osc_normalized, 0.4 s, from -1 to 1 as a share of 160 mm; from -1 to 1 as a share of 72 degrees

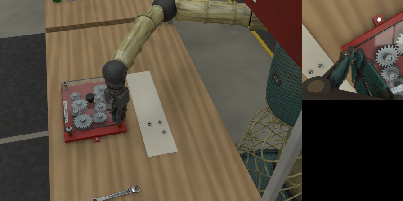R 821 -49 76, -1 1 -100, 68 -73 -1, 8. Base. Camera 904 879 1090, -16 -69 -71, -98 22 0

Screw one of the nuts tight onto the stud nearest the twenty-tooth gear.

[0.000, 0.000, 0.000, -0.005, 0.007, -0.603, 1.00, 0.000, 0.000, 0.000]
